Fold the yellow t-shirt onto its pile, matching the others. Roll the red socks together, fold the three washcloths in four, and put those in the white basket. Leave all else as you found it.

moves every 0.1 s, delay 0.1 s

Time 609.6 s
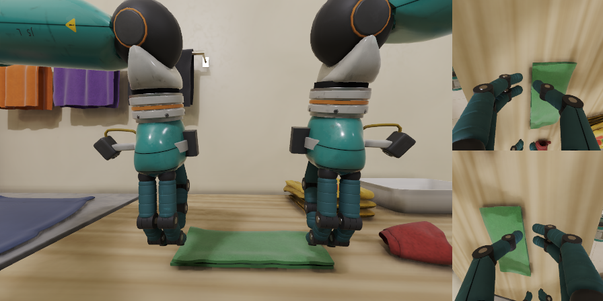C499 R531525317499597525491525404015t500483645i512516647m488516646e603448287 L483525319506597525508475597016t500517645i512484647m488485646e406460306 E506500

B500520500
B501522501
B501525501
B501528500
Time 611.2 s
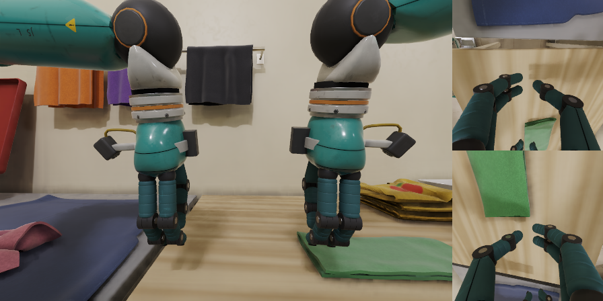C499 R529525315499597525491525404015t500483645i512516647m488516646e602448285 L481525317506597524508475597016t500517645i512484647m488485646e405461305 E506500

B501533500
B501531501
B501528501
B500525500
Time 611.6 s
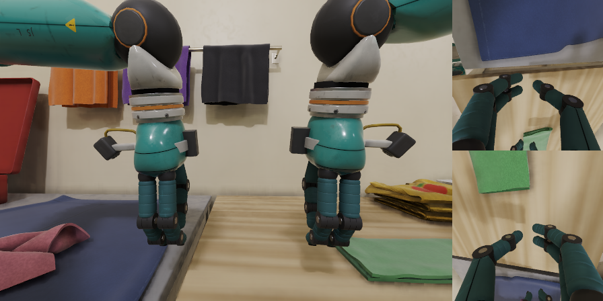C500 R529522317499597525491525404015t500483645i512516647m488516646e602445288 L480523319506597525507475597016t500517645i512484647m488485646e404458306 E506500

B500523500
B501520500
B501516500
B500513500
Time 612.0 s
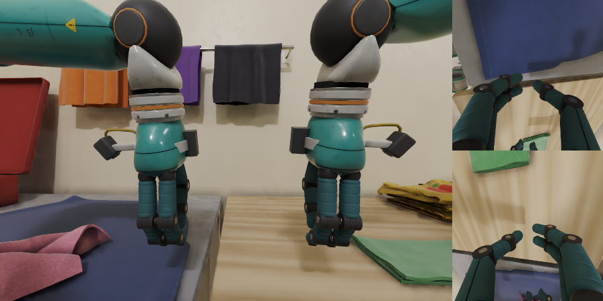C499 R532525316499597525490525404015t500483645i512516647m488516646e604448287 L483525319506597524508475596016t500517645i512484647m488485646e406461306 E506500

B500509500
B500505500
hold
hold
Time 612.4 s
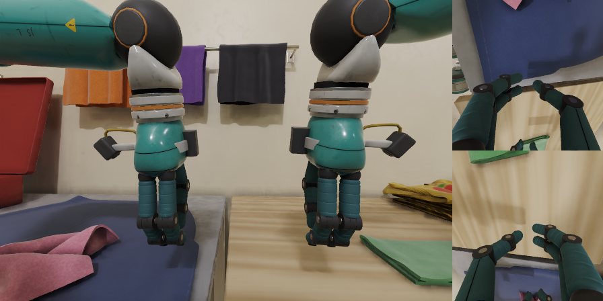C500 R529530314499597525491525404015t500483645i512516647m488516646e600453285 L481530315506597524507475597016t500517645i512484647m488485646e403465302 E506500

hold
hold
Rt500499500i500501500m500501500 Lt500501500i500499500m500499500
R498499501t500490500i500509500m500509500 L498498500t500509500i500491500m500490500
R495497501500500501500t500487500i500512500m500512500 L497495500t500512500i500488500m500488500
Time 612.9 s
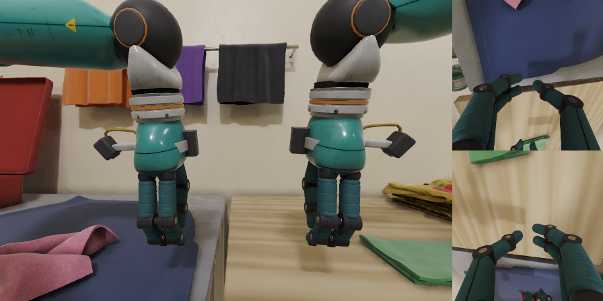C500 R529530313499597525491525404015t500483645i512516647m488516646e600453285 L480530315506597525507475597016t500517645i512484647m488484646e403465302 E506500

R491495502500500502500t500489500 L494490501499500499500m500489500
R488493503499500503500 L491487501
R484491504499500505500 L488483501499500499500
R481490505499500506500 L485480501499500499500
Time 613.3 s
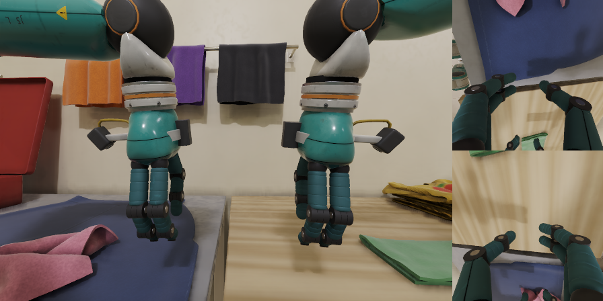C500 R525528314496597524490524403039t500471646i512527647m488527646e599452285 L478526315506597524507476597038t500528645i512473647m488473646e399463300 E506500

R479489506499500506500 L482478502499501498500
R477490507499500506500 L480477503498501498500
R476491507499500506500 L479478502
R477493507498500506500 L478480502498500499500
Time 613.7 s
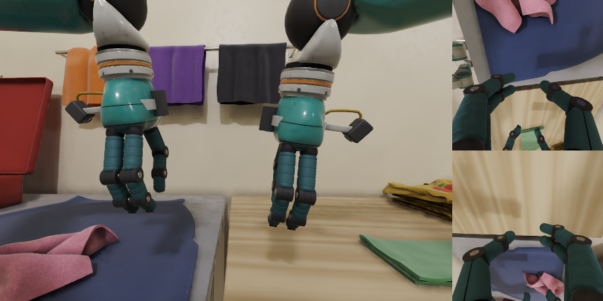C500 R516523317488597523488522403040t500471646i512528647m488528646e595452288 L470517316509597522507478597040t500529645i512472647m488472646e391459293 E506500

R478494508499500507500e491500505 L478482502498500498500
R478496508499499507500 L477484502
R477496508499499507500 L476486502499500499500
R477497508499499507500 L475488503498500499500
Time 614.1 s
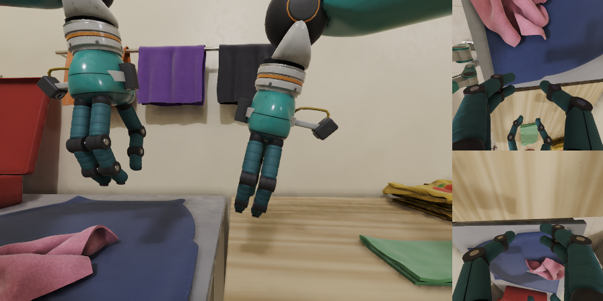C500 R506521320478595521487518403040t500471646i512528647m488528646e590453290 L461509317511597520507479598040t500529645i512472647m488472646e382456284 E506500

R478497508499499507500 L475488503
R478497508499499507500 L474488503499500499500
R478497509500500507500 L473488503499500499500
R477497509500500507500 L472489503499500499500
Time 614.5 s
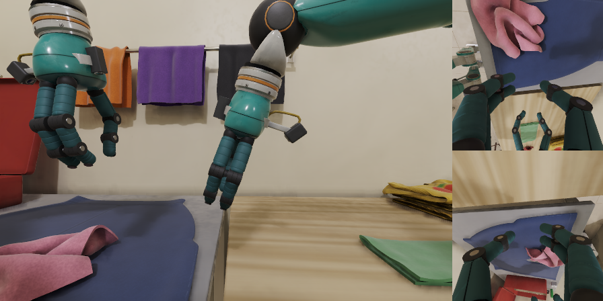C500 R495519324468593519486515402040t500471646i512528647m488528646e586456293 L450503318513598518507481598040t500529645i512472647m488472646e375455275 E506500

R477498509499499508500e489507505 L471490503499501499500
R478498509499499508500e490506505 L470491503
R478498510499499507500 L469492503499500499500
R478498510499499507500 L468492503
